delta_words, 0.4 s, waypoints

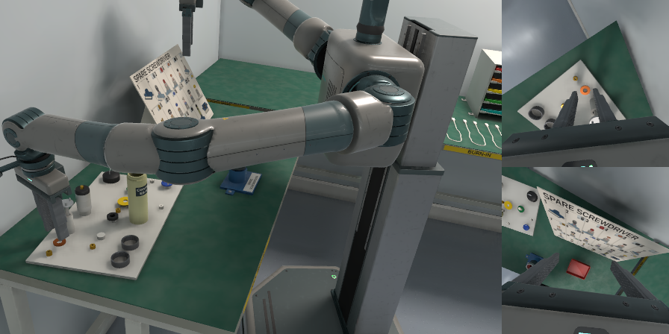R -170 375 1419, 0 100 0, -7 0 100, 128. L -388 652 805, 5 100 8, -80 0 59, 38. Camera 701, 4 49 87, 100 -8 0

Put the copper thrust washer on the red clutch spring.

R right 0 L right 1 down 27 tipaway 0
